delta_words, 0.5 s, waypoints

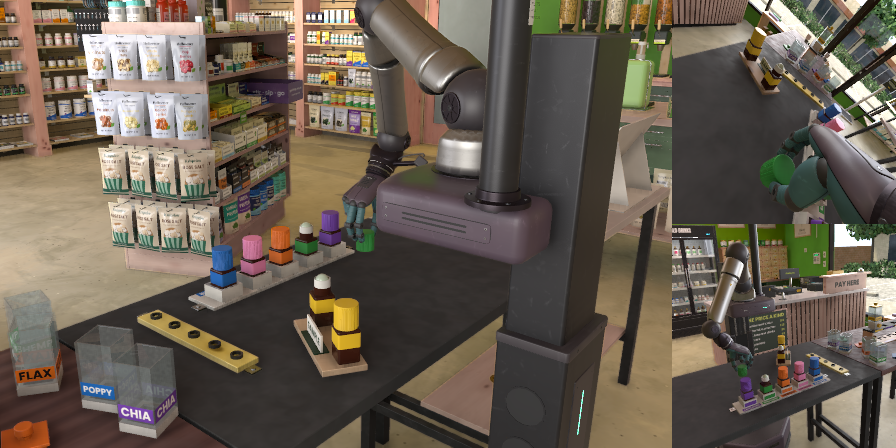R 70 479 1431, -1 100 1, -67 0 -74, 36, tips 15 21 124, 24 71 125, 6 72 125, -10 40 59, -21 41 53. Base. Camera 582, 0 30 95, 100 0 0

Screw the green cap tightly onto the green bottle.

R left 104 up 61 away 47 ccw 58 close 15t500511498i500495499m500494498r500502497l500501498 B499500500
